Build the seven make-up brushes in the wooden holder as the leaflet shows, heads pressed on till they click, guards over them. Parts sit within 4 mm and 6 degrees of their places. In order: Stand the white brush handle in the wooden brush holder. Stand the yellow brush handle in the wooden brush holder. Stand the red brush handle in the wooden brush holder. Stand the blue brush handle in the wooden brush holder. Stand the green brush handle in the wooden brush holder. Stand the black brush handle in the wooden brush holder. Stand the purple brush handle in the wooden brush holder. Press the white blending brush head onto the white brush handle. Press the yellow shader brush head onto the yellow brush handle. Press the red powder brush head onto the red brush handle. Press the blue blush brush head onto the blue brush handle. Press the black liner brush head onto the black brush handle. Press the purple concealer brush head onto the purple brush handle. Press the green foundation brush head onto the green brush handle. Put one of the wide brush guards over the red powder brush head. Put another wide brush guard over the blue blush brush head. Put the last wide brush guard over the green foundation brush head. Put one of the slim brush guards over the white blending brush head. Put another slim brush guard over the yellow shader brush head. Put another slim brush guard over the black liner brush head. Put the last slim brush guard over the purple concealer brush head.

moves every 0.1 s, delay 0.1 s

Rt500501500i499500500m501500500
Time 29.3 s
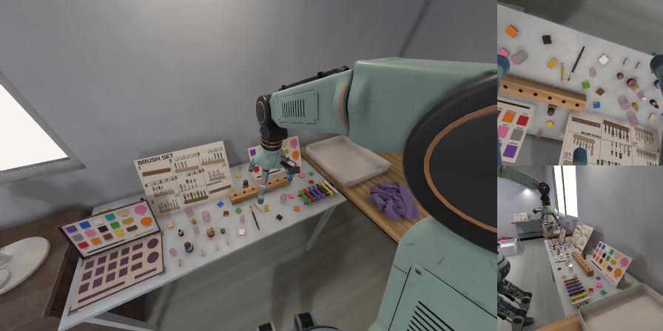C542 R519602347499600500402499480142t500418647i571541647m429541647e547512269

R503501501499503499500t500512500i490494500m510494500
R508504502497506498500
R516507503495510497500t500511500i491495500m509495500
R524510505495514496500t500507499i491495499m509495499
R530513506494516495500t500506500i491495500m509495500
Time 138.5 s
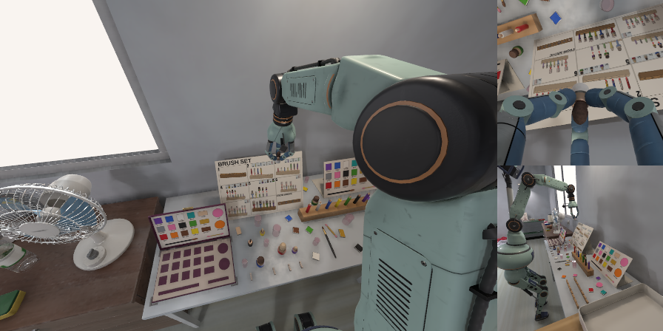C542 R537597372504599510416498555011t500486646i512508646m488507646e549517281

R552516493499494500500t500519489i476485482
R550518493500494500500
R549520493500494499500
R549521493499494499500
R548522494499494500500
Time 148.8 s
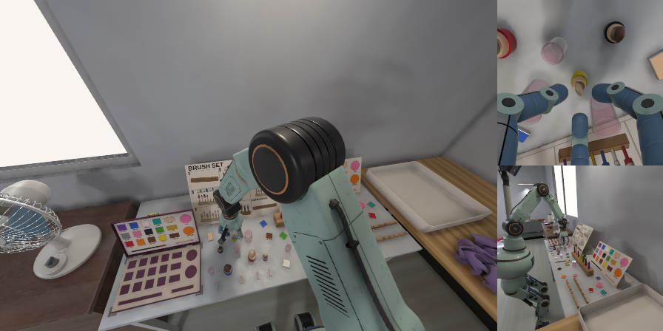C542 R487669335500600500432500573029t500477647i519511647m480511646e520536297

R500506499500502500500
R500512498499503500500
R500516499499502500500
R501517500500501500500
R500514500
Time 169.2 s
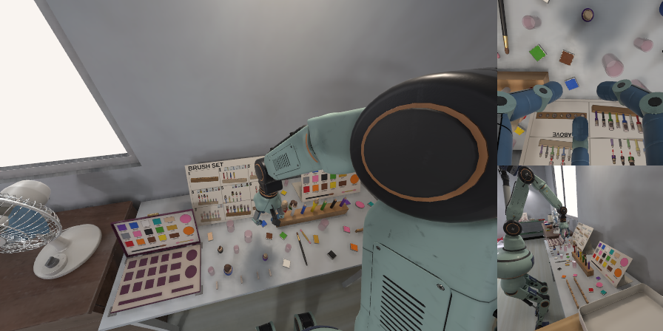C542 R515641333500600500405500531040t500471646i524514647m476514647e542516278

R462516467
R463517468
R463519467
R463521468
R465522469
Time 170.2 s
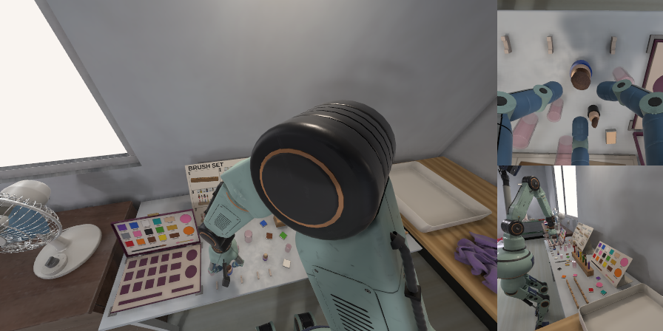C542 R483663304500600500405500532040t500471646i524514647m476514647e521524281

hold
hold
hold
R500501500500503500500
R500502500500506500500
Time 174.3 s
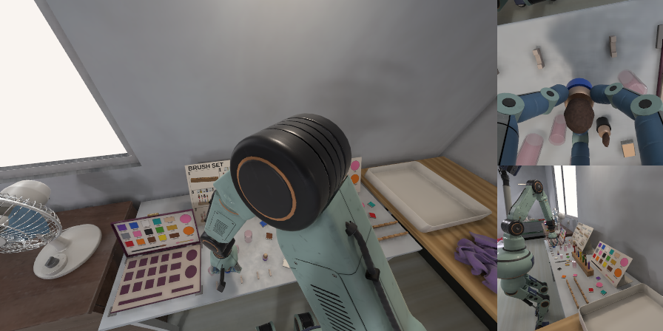C542 R483671304500600500412500547025t500478646i517510647m483510646e515529285

R518479512500498500500t500515494i482490490m518488490
R528474518500497500500i482490489m518488489
R535472523500497500500t500515493
R539472527500497500500t500516493i481489489m519488489
R540474527500497499500t500518491i479487487m522487486
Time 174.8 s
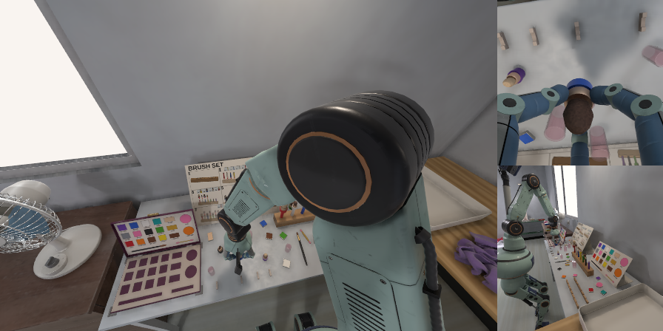C542 R498657315499600500410499543024t500479646i516510646m483509646e531521281

R541475528500497499500t500520490i477486485m525485484
R541476528500497499500t500521489i476485484m526485483
R541477528500497499500
R541478529
R542480530500498499500
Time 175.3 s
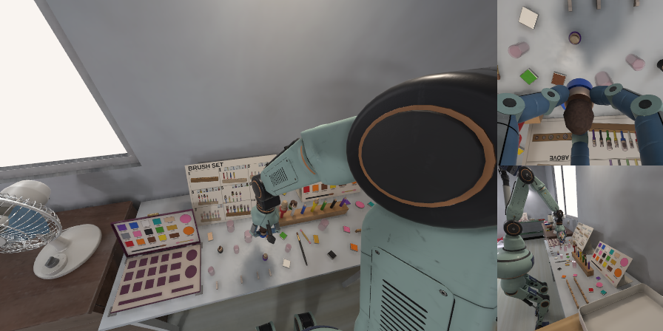C542 R521644330499600499407499538023t500479646i516510646m484509646e543516277

R543481530500497499500
R543483530501497499500
R544484531501497499500
R545487531500497499500
R546491532500497499500
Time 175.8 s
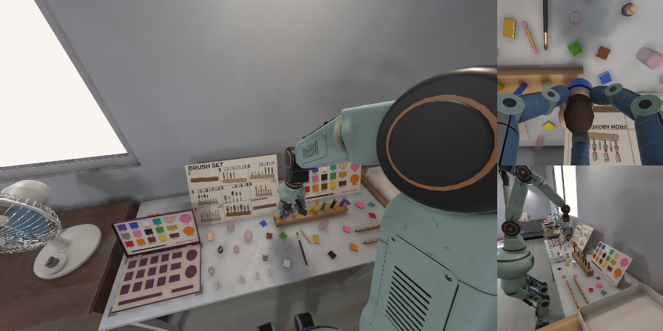C542 R545635347499600500405499533023t500479646i516510646m484509646e550516280

R545498532500497499500
R544505531500496499500
R536518525501497499500
R528529519501497499500
R515529511
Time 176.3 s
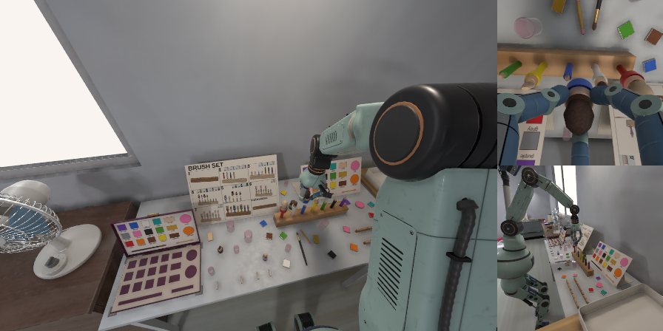C542 R566641361499600500404499526023t500479646i516510646m484509646e557524293

R506524505
R501514501
Rt500515494i483488490m519488489
Rt500514494i484489490m518488490
hold
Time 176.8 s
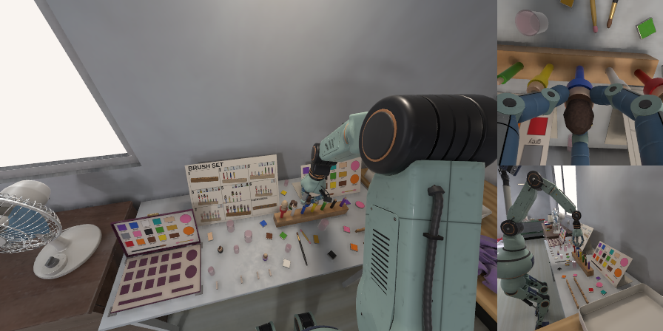C542 R568647362500600500403500526023t500479646i517510646m484509646e558527297

R499501500t500515493
R499504500501500500500
R499508501501501500500
R500507501501501500500
R500505502
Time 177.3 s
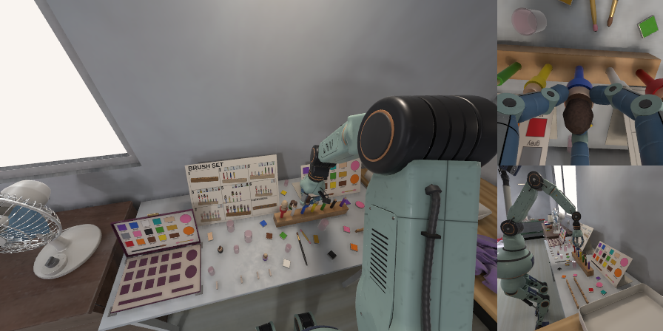C542 R567650362500600501404500527024t500478646i517510646m484509646e558528298

R500504502
R499503502
R500503500
R500505499
R500507499
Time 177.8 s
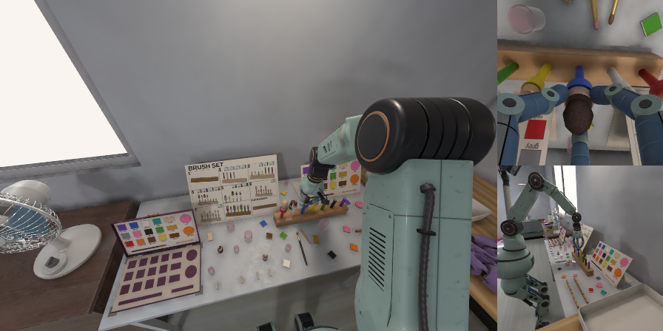C542 R567651363500600502404500527024t500478646i517510646m484509646e558529299

R500508499t500517492i482487489m521487487
R500509499t500519491i479486487m523486485
R500509500t500521489i477485485m525485483
R500507500
hold
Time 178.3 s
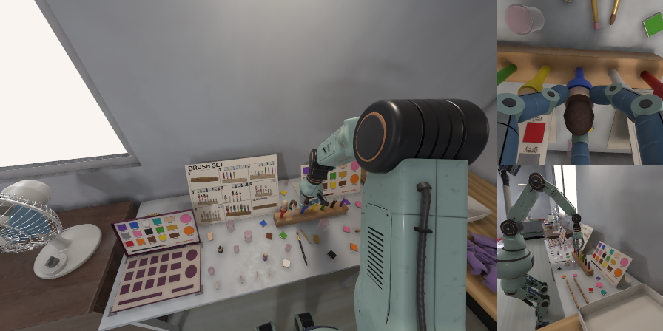C542 R567653363500600502404499527023t500479646i517509645m484509646e558529300

R500504499
R500500499
hold
Rt500518492i479486487m521486487
R500500500t500515493i482488489m518487489
Rt500514494i483489491m517488490
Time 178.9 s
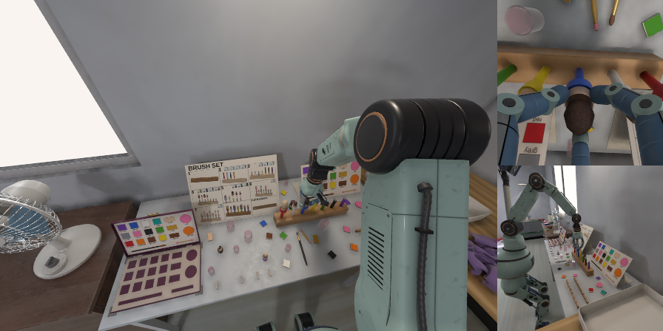C542 R567653363500600502404500527023t500479646i517509646m484509646e558529300

Rt500511495i487492493m513491493
Rt500504498i496497498m505497498
Rt500499500i501501500m499501500
Rt500498500i503502500m498502500
Rt500496500i504502500m496503500
hold
Ri502501500m497502500
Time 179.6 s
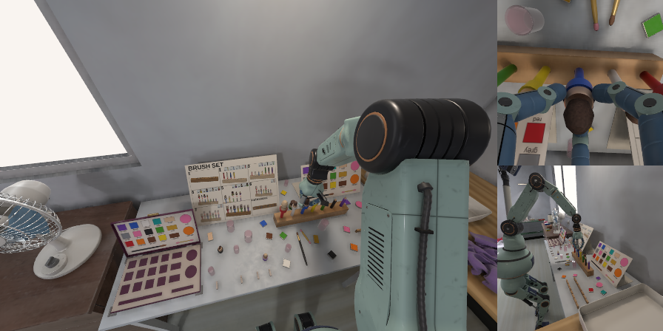C542 R567653363500600501404500527032t500474646i521511646m480512646e558529300

Ri502502500m496502500
R500498500
R500486500
R499473500500499500500i501501500
R493463497500496500500t500499500
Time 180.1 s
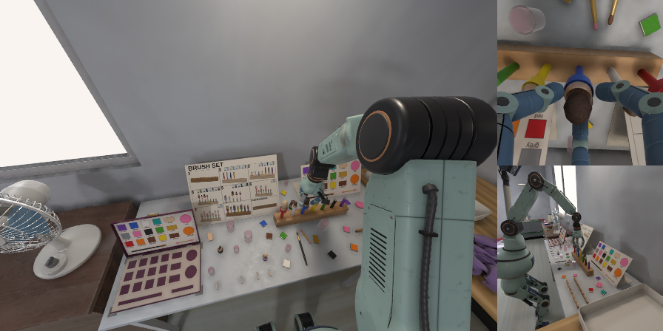C542 R567649363500600502404500527037t500473646i523513646m477514646e558528298

R484461493500492500500
R469474487499489500500
R457490482499487500500t500504500i497498500m504498500
R453500481499487500500
R452505480499487500500m504498500
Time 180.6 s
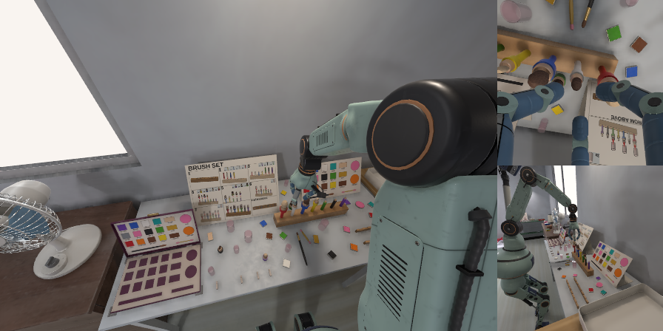C542 R552636356500600501400500509035t500474646i522513646m478513646e553520287

R451508480500488500500i498499500m503498499
R452510480500488501500t500508497i490494496m511493495
R452512480499489501500t500502499i497498499m504498499
R452513480499489501500t500508497i490494496m510494496
R453514481500489501500t500497502i504503503m494503503
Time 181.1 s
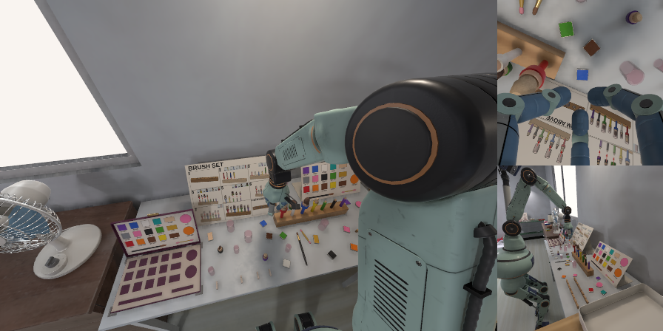C542 R526641345501600501401501486019t500481645i515509644m486508644e545519283

R453515481500489500500t500497502
R454516481499489500500
R454517481499489501500
R455519481500489501500
R455519482500489501500i501500500
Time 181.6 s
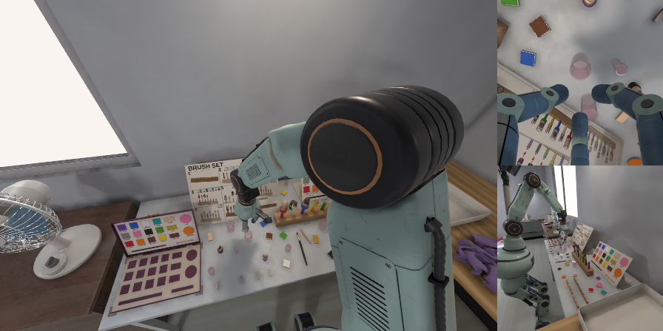C542 R500649335501600500406501466028t500478646i519511647m481511647e534522285

R455521482500489501500
R457523482500489501500
R461525484499488501500
R466525486499489501500
R478523491500491501500
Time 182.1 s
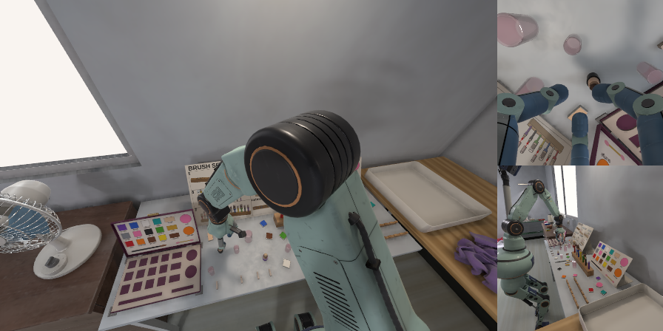C542 R477662325501600500416501446028t500478646i519511647m481511647e519530289

R491519496500494501500
R497511499
hold
R500500500
hold
R501501500
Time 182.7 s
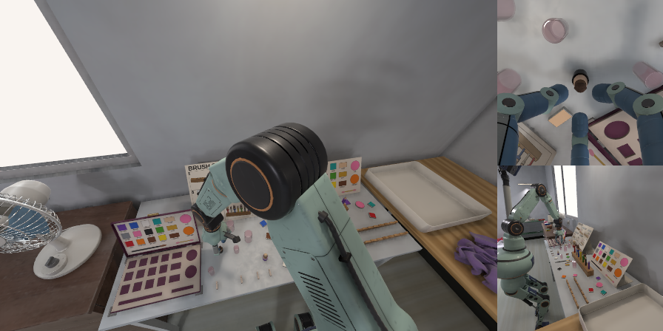C542 R472669323500600500420500441028t500478646i519511647m481511647e513535291

R501508500
R501515499
R501518499
R501517499
R500514500
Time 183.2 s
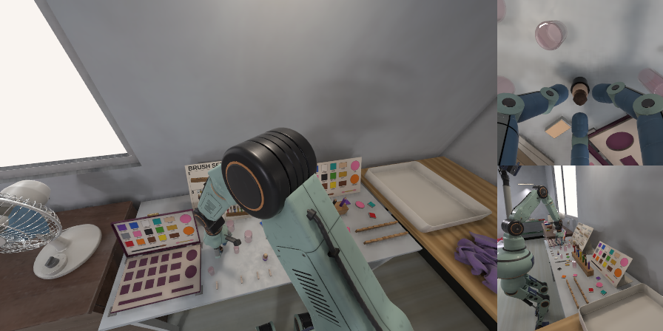C542 R473676323500600500420500441028t500478646i519511647m481511647e510539294

R500510500
R500505500
R500502500
hold
Rt500505500i495497500m504498500
hold
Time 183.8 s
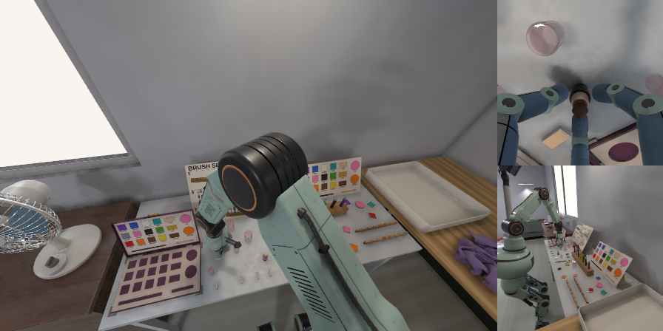C542 R473679323500600500419500441028t500478646i519511647m481511647e509541295

Rt500505500m505498500
Rt500505500i495497500m505497500
Rt500505500i495497500m505497500
Rt500505500i495497500m505497500
Rt500502499i497498498m503498499
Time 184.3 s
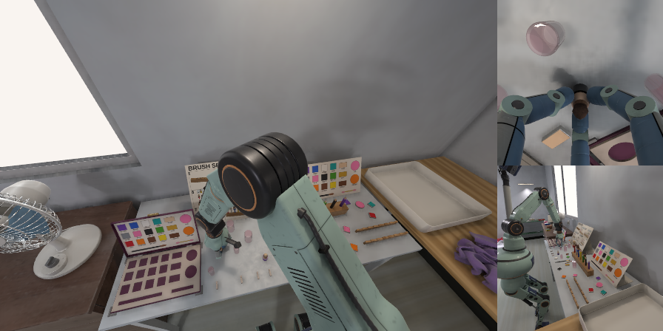C542 R473678323500600500419500441015t500485647i514508648m486508648e509541295

Rt500506497i491495495m508495496
R500500500t500510495i487492492m513493492
R500497500m512493492
R500494500t500507496i490494494m509495494
R500490500t500507496
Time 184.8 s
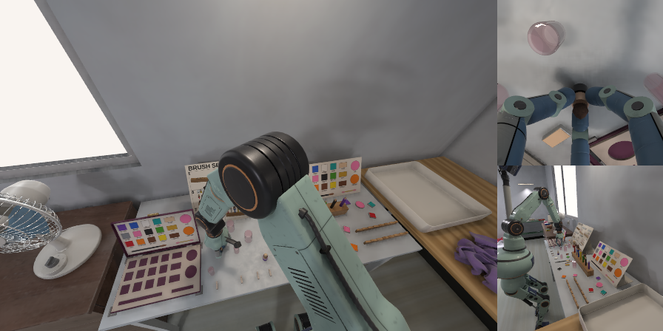C542 R473678323500600500419500441013t500486647i513507647m488507646e509541295

R500487500m509495495
R500486500
R500488500500500499500
R500493500
R500498500
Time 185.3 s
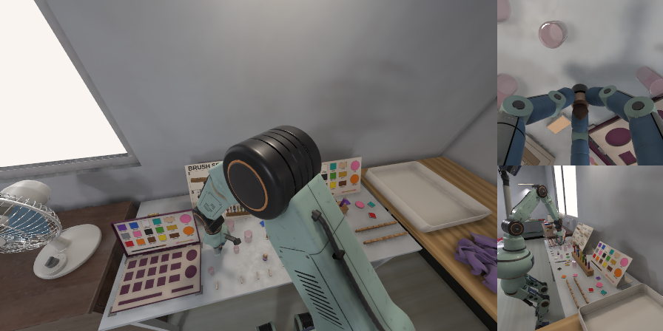C542 R473671323500600500420500441013t500485646i513507647m487507646e512537292

hold
hold
R509490501500504500500t500511494i485491491m514492492
R520480503500507500500t500514492i481489488m518490489
R534476505500509500500
R544476508500510500500t500514493
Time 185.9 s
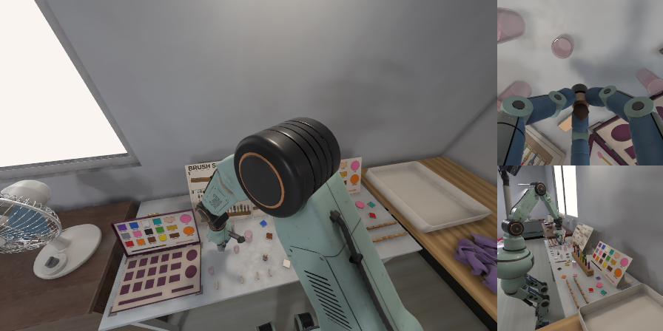C542 R481664324500600500415500448012t500486645i512507646m488507646e519531290

R548477510500510500500t500514493i480488487m519489488
R549480510500510500500t500516492i478486485m521487486
R551481511500510499500t500518490i475485482m523486484
R550482512499509499500t500520489i474484481m524486483
R550483514499508499500
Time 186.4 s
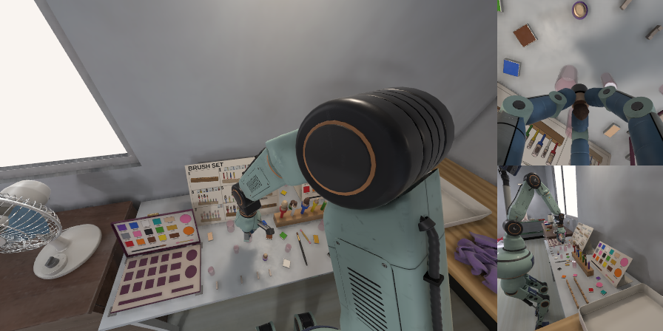C542 R505654330500600500407500463011t500486646i511507646m488507646e533522286

R550484515500509499500i476485482
R551485515500509499500
R551486516500508499500
R550487517500508499500
R550488518500509499500
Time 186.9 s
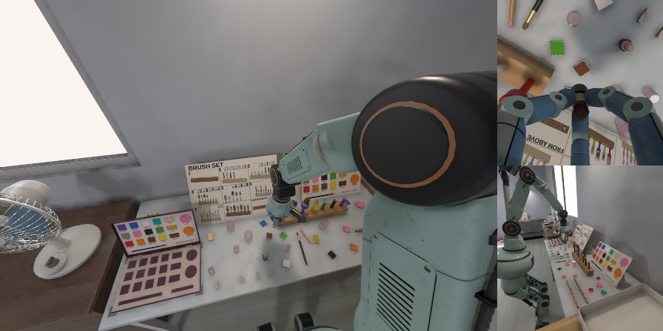C542 R536645339499600500402499480011t500487646i511507646m488507646e547517281

R550488518500509499500
R550489519500508499500
R550490520500508499500
R551491521500509499500
R551492522500509499500
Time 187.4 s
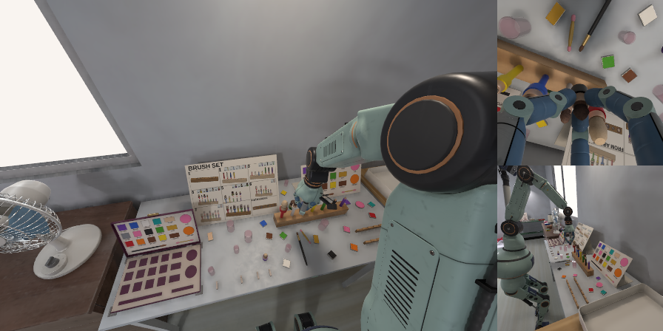C542 R561639348499600500400499494011t500487646i511507646m488507646e554518283

R549494523500509499500
R548496523500509499500
R549498524501509499500
R550501524501510499500
R548505524500510499500
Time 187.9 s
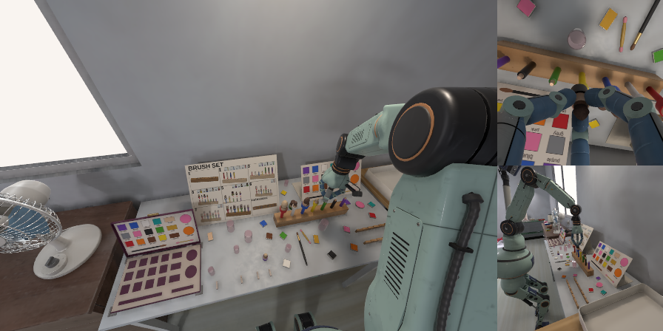C542 R590637361499600500401499514011t500487646i511507646m488507646e566525294

R543513523500510499500
R535520520500510499500
R521522513501508500500
R507520505501504500500
R501512501t500517491i479485485m521488486
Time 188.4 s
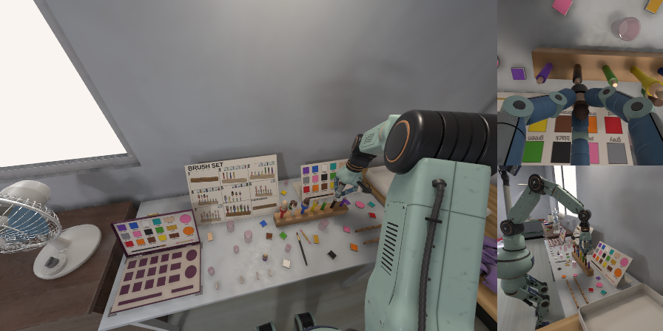C542 R606646370499600499404499528011t500487646i511507646m488507646e575535303

Rt500513493i483488488m517490489
hold
hold
R501504499501500499500t500514493
R501508499
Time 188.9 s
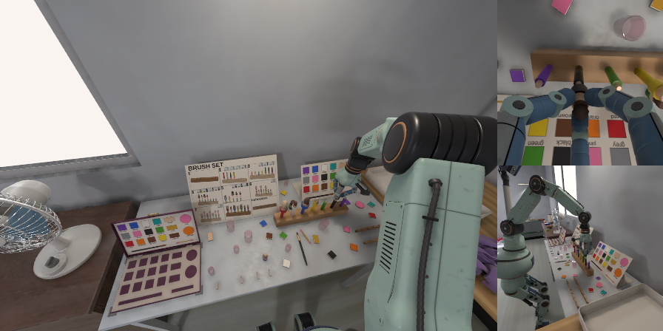C542 R606648370500600500404500529011t500486646i512507646m488507646e576536304

R500507500501500500500
R500505501
R500503502
R500503502
R500504500
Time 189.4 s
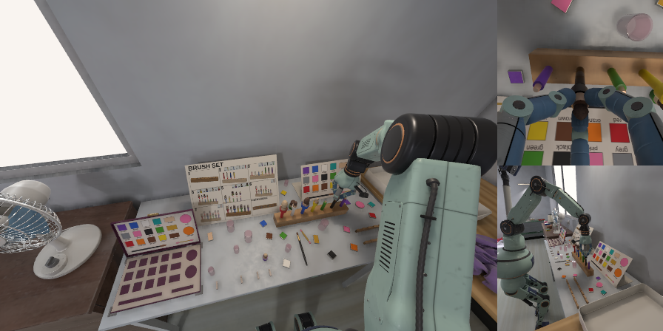C542 R606651370500600501404500529011t500486646i512507646m488507646e576538305

R500505499
R500506499t500515492i482487488m518490489
R500508500t500517491i480485486m520488487
R500509500t500519489i478484483m522487484
R500510500t500520489i477484482m523486483
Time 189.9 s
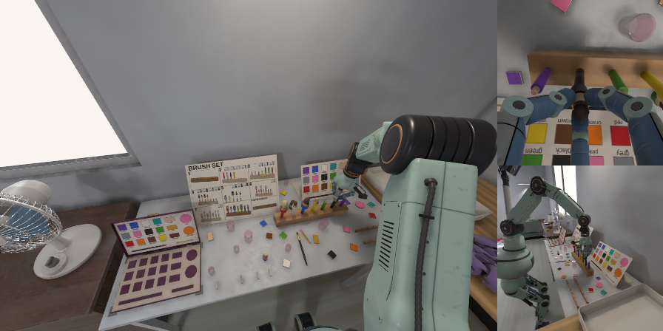C542 R606653370500600501404500529011t500486646i511506646m488506646e576538306

hold
Ri475486482m524486482
R500504499
R500501499
R500500500
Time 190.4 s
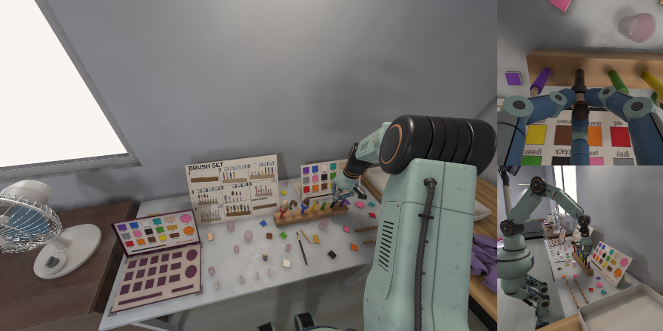C542 R606653370500600501404500529010t500487646i511507646m488507646e576538306

hold
Rt500517491i478487485m522488485
Rt500514493i482489489m518490489
hold
Rt500511495i486492492m514493492
Rt500504498i495497497m505497497
Rt500499500i501500500m499501500
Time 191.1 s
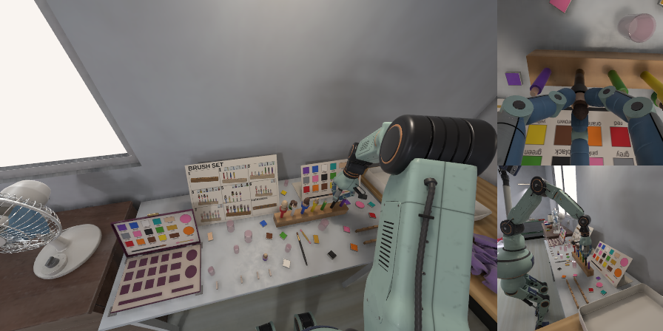C542 R606653370500600501404500529013t500485646i513507647m487507646e576538306

Rt500497500i502501500m498501500
Rt500495500i503502500m496502500
Rt500494500i505503500m495503500
Rt500495500i505503500
Rt500498500i503502500
R500498500m499501500
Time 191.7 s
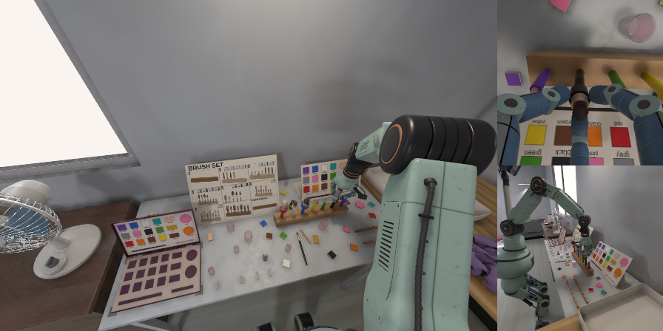C542 R606653370500600501404500529026t500478646i518510647m482510646e576538306

R500487500
R499475499500501500500t500499500i501500500m499501500
R490467493500503500500
R478468486500505500500
R467478479500506500500
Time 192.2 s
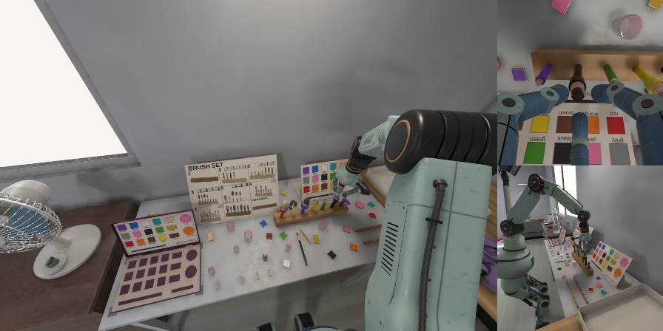C542 R603642368500600502405500532028t500478646i519511647m481511646e572530299

R459491474499506500500
R456499472499505500500
R456502472499505501500
R456505472499506501500
R457508472500505500500
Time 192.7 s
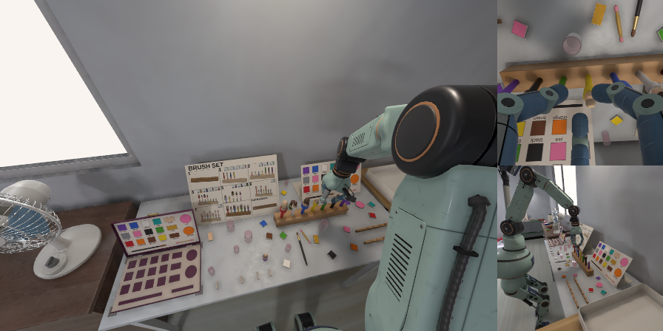C542 R581639354500600501409500542029t500478646i519511647m480511646e561520287

R457510473500505500500
R457510473499505501500
R457512473499505501500
R457514473500505501500
R458515473500505501500
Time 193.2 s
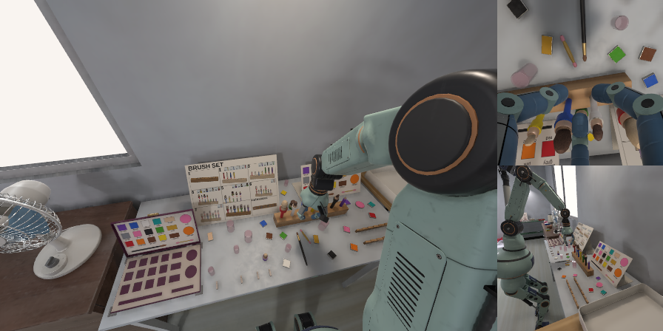C542 R557644339501600501414500550029t500478646i519511647m480511646e553516280

R459515474499505501500
R460517474499505501500
R460519474500505501500
R461522476500505500500
R463525477500505500500
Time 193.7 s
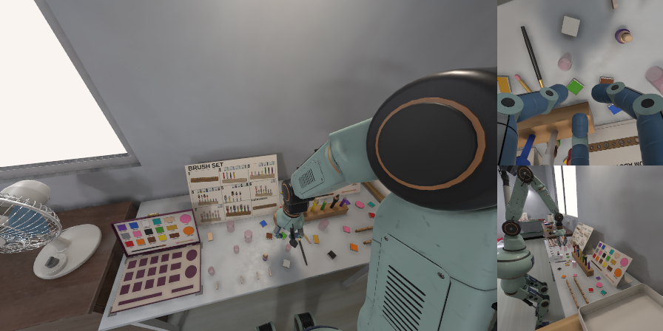C542 R537653326501600501418500558029t500478646i519511647m480511646e547517280

R467528479500505501500
R473529483499504501500
R483526489499503501500
R493520495500502501500
R498512498
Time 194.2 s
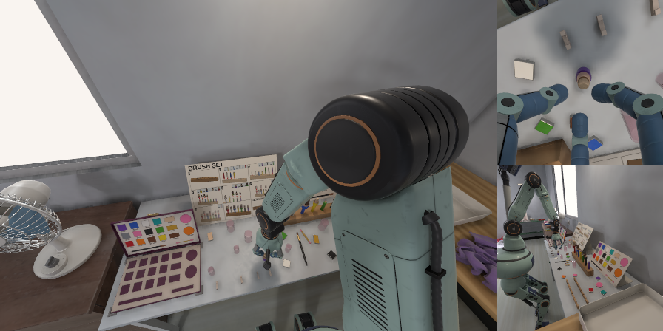C542 R521667316501600500423501564029t500478646i519511647m480511646e536523288

hold
hold
hold
R501507502500501501500
R501513503
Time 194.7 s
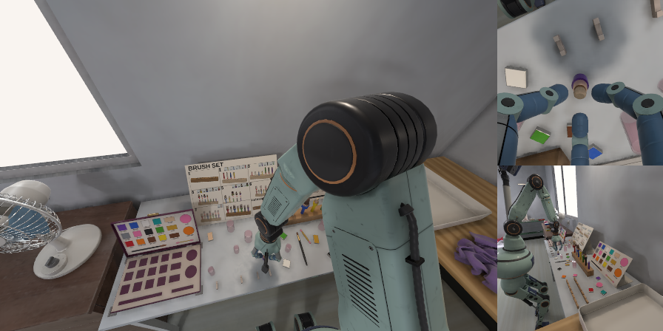C542 R520670315501600500424500565029t500478646i519511647m480511646e535525291

R500515502
R499514500
R500511499
R500508500
hold
